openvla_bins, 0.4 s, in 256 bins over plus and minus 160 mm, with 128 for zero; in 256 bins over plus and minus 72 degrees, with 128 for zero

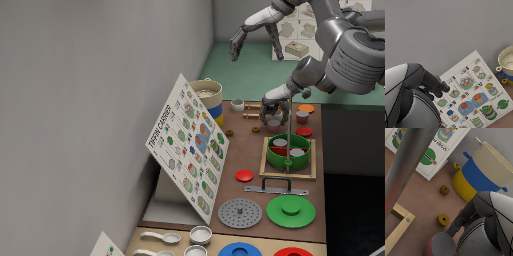R 287 -22 1722, 6 82 58, -98 -7 20, 27, tips 14 20 134, 16 78 135, 7 47 80, -11 43 71. L 182 -205 1351, 7 85 53, 98 5 -21, 104, tips 9 10 133, 25 -112 135, 6 -113 135, -11 -113 131. Base. Camera 950, -7 -85 -53

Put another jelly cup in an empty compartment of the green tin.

128 124 125 128 128 128 26 129 132 127 129 125 127 128 128 125 128 128 125 128 128 128 128 128 128 255 128 128 128 128 128 128 128 128 128 128 128 128 128 128 128
